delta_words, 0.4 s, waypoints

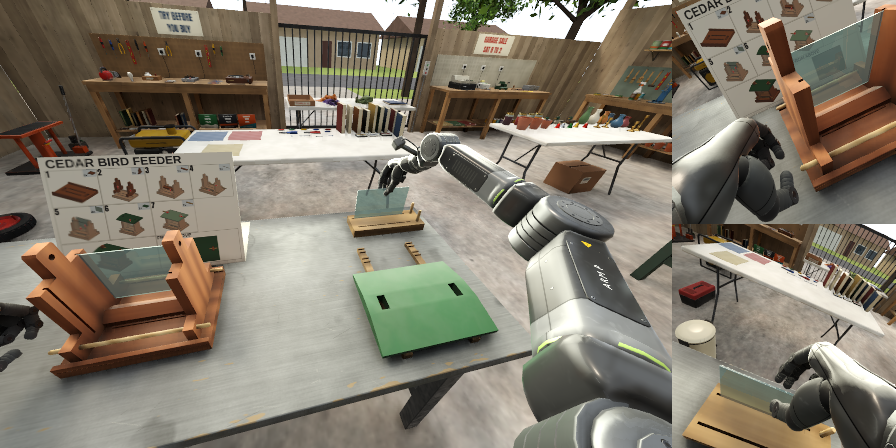R 177 354 679, -30 95 1, -16 -7 98, 22, tips 15 29 124, 24 65 125, 6 65 125, -10 41 66, -21 39 60. L -499 424 189, 30 95 6, 22 0 -98, 8, tips 18 -30 106, 18 -63 108, 7 -43 74, -10 -40 66, -22 -39 59. Base. Head -28 31. Camera 492, 3 60 80, 100 -5 0

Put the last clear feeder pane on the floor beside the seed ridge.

R down 7 away 1 tipaway 0 close 5t500504500i500497500m500496500r500500500l500500500 L right 0 tipaway 0 open 1i501500500m500500500r500500500l500500500 B500500500 E501500
